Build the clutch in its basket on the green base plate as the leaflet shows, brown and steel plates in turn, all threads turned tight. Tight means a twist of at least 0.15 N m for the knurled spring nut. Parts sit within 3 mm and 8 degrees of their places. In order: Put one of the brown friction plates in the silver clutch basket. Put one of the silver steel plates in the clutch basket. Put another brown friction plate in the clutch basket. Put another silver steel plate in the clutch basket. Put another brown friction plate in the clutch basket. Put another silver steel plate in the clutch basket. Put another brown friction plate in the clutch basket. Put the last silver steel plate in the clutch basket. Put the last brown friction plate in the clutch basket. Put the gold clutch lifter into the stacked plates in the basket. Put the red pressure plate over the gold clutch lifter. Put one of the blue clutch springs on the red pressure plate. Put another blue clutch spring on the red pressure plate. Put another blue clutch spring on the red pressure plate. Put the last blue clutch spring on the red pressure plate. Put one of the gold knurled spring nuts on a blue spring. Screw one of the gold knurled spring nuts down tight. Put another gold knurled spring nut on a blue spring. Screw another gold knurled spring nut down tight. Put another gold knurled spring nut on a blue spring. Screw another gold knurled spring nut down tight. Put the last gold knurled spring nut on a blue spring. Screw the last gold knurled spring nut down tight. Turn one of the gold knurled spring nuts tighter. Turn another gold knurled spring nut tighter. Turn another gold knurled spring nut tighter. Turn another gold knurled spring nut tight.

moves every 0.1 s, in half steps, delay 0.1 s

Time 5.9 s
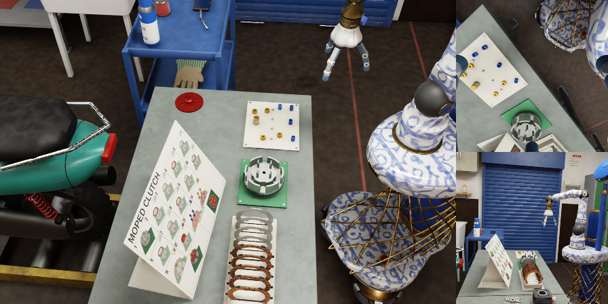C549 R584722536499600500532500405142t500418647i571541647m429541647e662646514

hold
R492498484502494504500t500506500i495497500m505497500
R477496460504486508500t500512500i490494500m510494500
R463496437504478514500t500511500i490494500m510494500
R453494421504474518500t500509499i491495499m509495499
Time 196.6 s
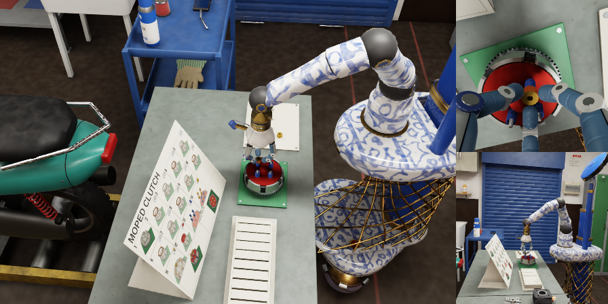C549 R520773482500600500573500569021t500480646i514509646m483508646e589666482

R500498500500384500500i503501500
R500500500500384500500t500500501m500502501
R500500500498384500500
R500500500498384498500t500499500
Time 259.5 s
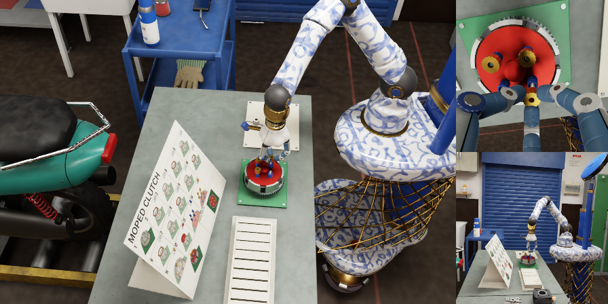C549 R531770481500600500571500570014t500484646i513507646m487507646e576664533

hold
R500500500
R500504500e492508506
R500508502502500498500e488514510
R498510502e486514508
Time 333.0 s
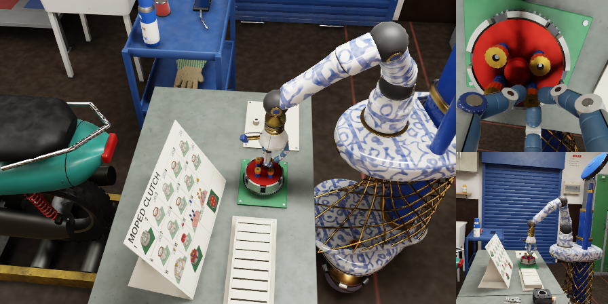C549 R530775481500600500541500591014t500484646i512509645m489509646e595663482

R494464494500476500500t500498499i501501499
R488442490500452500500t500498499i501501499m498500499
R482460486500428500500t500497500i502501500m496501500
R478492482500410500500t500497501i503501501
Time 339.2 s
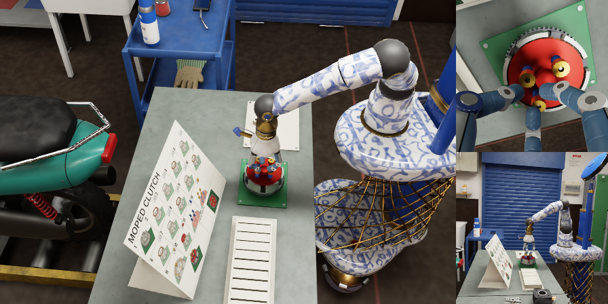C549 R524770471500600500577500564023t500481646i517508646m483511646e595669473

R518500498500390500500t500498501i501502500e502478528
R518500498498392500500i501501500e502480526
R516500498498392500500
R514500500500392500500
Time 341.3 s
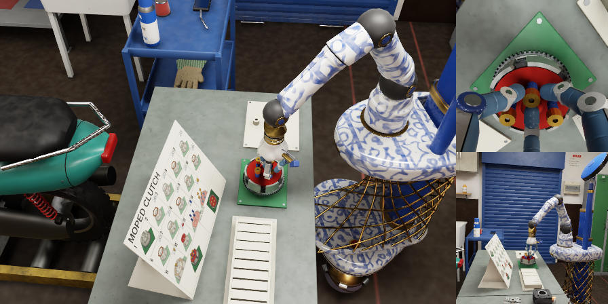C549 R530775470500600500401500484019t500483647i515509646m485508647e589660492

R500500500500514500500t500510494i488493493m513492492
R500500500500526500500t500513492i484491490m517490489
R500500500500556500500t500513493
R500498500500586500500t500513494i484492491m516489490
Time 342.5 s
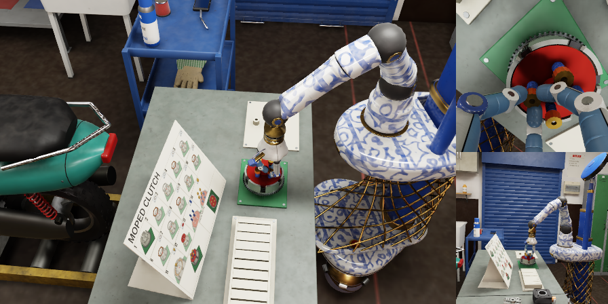C549 R530775470500600499475501597013t500486645i514506645m490509645e594664481

R500498500500538502500
R498498500500534500500i475491484m518479484
R498498500502534500500
R500498500502534500500
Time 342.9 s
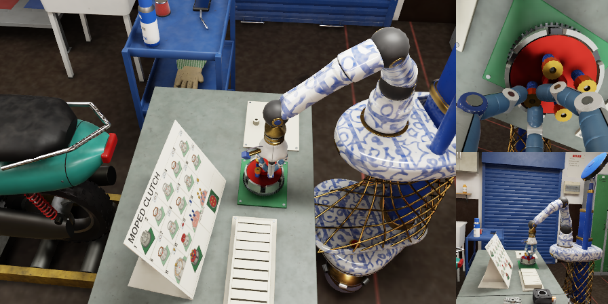C549 R530775470500600499515501599013t500486645i514506645m490510645e595665478

R500498500500526500500i475491484m517478484
R498498500500516500500
R498498500500512500500
R498498500500512500500i474492484m516477484
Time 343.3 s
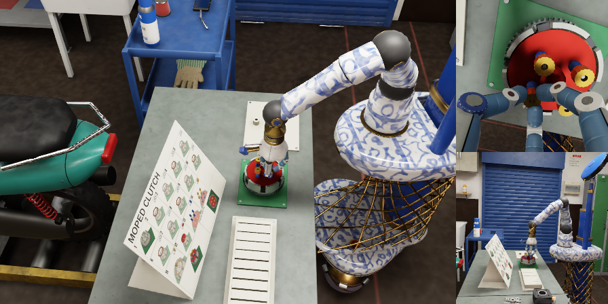C549 R530775470500600500534500594013t500486645i514506645m490510645e596665477

R498498500500514500500
R500500500500496500500i473493484m516476484
hold
Rt501519490i473494484m515475484
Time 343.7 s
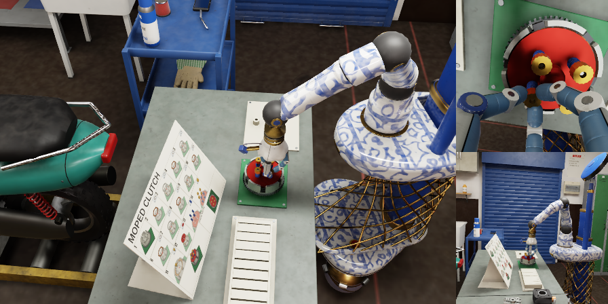C549 R530775470500600500538500593013t500486645i514505645m490510645e596666476

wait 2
R500498500t500510495i486496493m510488493
R500496500t500501500i500499500m501501500
R498496500t500499500i501500500m500501500
R496490502500496500500i501501500m498500500
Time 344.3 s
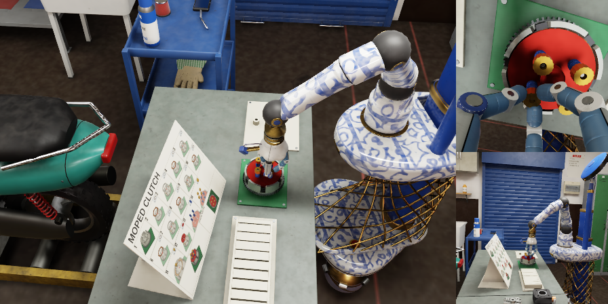C549 R530775470500600500535500594015t500485646i515506646m490510646e596665477

R488470514500474500500t500498499i501501499m498500499
R480452526500448500500t500498499i502501500m498500499
R482466526500420500500t500498500m497501500
R486488518500402500500t500497501i502502501m496500501
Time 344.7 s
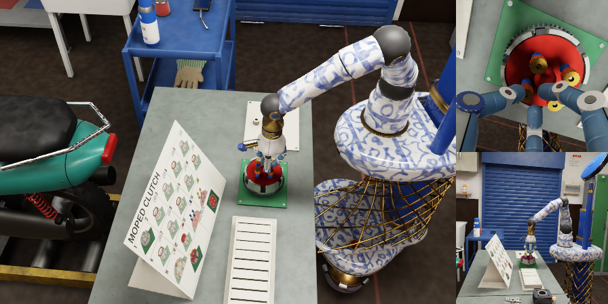C549 R527769473500600500517500599019t500482646i516507645m487511645e595663481

R490500512500394498500i501503501m496499501
R490500512500392498500i501503501
R492502512500392500500t500499500
R492502510498394500500t500499500m499500500
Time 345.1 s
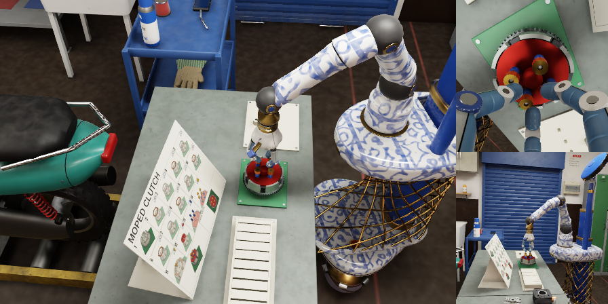C549 R525768476500600500454500589024t500480646i517509646m483511646e592661488

R492500510498394500500m499500500
R490500512500392500500i501500500
R490500512500392500500
R490500510500394498500e486500520
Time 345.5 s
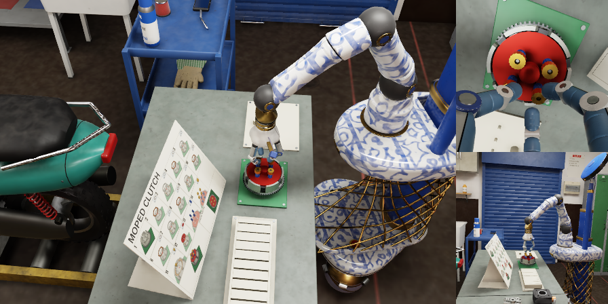C549 R523768479500600500402500520026t500479646i518511647m482510646e589660494

R490500510500394498500e486500520
R492502510500392500500e486500524
R496504508498392500500e488500526
R498506504498392498500
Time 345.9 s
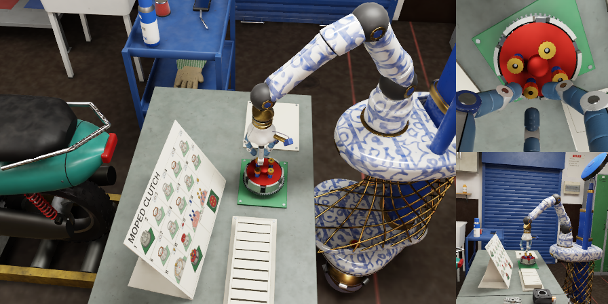C549 R521768481500600501417500445027t500479646i519510647m482510646e586660499

R500508502500392498500
R500510502500394500500
R500510500500394500500
R498508500500392500500
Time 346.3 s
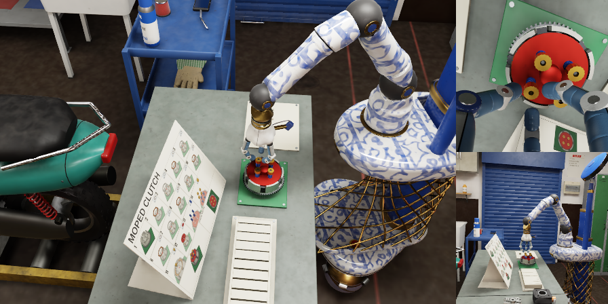C549 R521770482500600500480500402027t500479646i519510647m482510646e583660504

R498508500498392500500
R500508502498392500500
R500508502500392500500
R500508500500396500500
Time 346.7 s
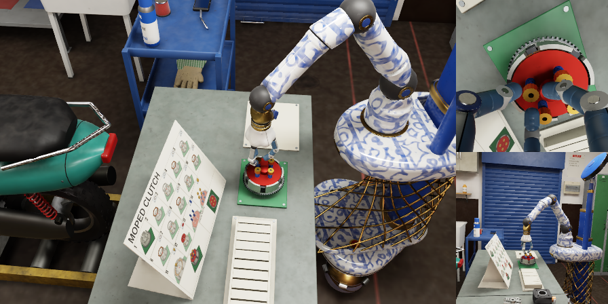C549 R521772482500600500556500417027t500479646i519510647m482510646e580661509

R498508500500412500500
R498508502500432500500
R500506500500460500500
hold
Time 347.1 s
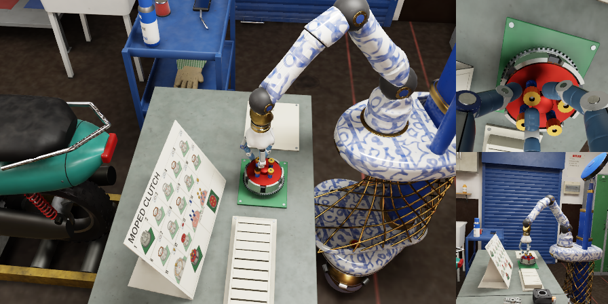C549 R520774482500600500595500469027t500479646i519510647m482510646e577662514

hold
hold
R500500502500504500500t500505500i496498500m504498500
R500504500e502500492
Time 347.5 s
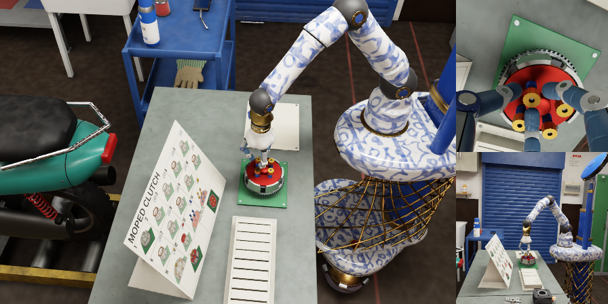C549 R520774482500600500597500475027t500479646i519510647m482510646e577663514

R500504500498506500500t500505500i496498500
R500500498498508500500t500502500
R500498502500514500500t500506497i492495496m508495496
R500500500500524500500t500512494i485492491m515491491
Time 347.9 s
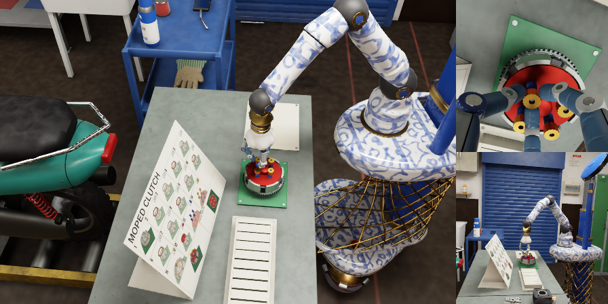C549 R520775482500600499596500470018t500483647i515508647m485509646e577663513

R500500500500556500500t500510495i488493493m512493493
R500498500500590500500t500511494i486493492m514492492
R500498500502606500500t500513493i484491490m516491490
R502498500502606500500t500515492i481490488m518489488
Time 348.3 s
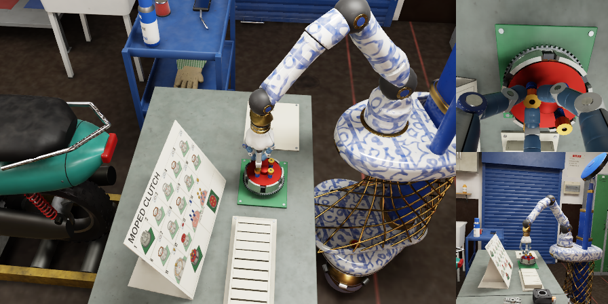C549 R520775482500600499577500436014t500485646i513507645m487508645e578662511

R502498500500608500500t500517491i479489486m520488486
R502498500500608500500t500518490i477487484m522487485
R500498500500608500500
R500498500500608500500
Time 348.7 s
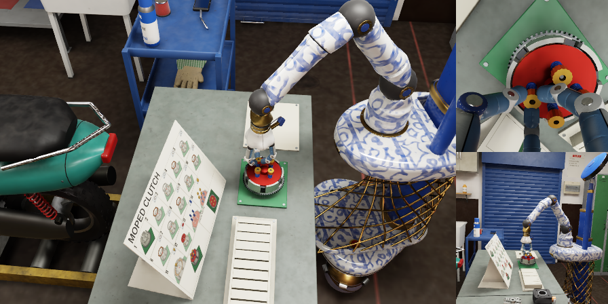C549 R520775482500600500508500400013t500486645i513507645m487507645e580662505

R502498500500608500500
R502498500500606500500
R500498500502606500500e512502468
R500498500502608500500
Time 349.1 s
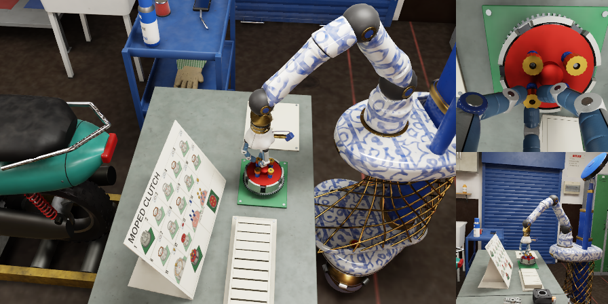C549 R520775482500600500442500418013t500486645i513507645m487507645e582662500

R500498500500608500500
R500498500500602500500
R500496500500578500500
R500498500500552502500
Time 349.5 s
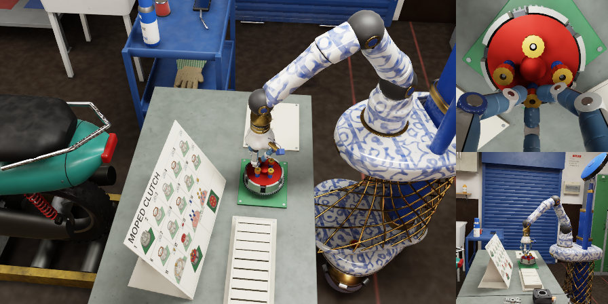C549 R520775482500600500402500483013t500486645i513507645m488507645e583663494

R500498500500538502500
R500496500502534500500t500513493i483492490m515492491
R500498500502534500500
R500498500500534500500m514491491
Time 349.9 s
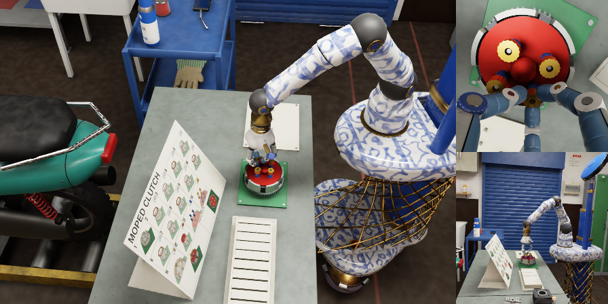C549 R520775482500600500403500524013t500485646i514506645m488508645e584663492

R500498500500536500500i481493489m515489490
R500498500500536500500i482494490m513489491
R500498500500534500500i482495490m512488491
R500498502500534500500i481496490m512487491
